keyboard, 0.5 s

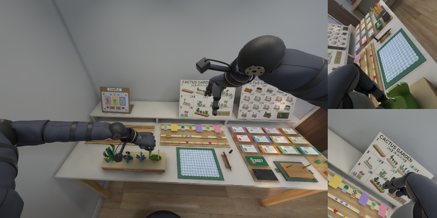R 184 261 339, 0 100 0, 8 0 100, 96, tips 15 -12 123, 21 106 124, 4 106 125, -13 107 122, -28 104 102. L -73 552 300, 9 98 15, -99 10 -3, 0, tips 15 -38 125, 16 -53 126, 7 -45 64, -10 -41 58, -21 -41 52. Base. Head 5 41. Camera 728, 0 66 75, 100 0 0

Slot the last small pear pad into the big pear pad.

L> d2 f9 w2 k1 q2 j1
